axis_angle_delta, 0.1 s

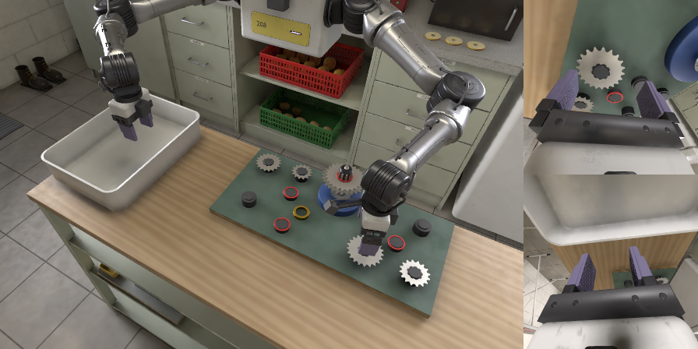R 602 -151 191, 0 0 -100, -100 -6 0, 55. L 542 484 94, 0 -1 -100, -94 -34 0, 94. Base. Camera 1103 520 813, -60 -35 -72, -50 87 0

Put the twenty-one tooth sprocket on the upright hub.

right position: 0.0 0.0 0.0
left position: 1.2 1.0 -2.0; rotation: 0.56 -0.15 -0.82 1.2
base: 0.0 0.0 0.0
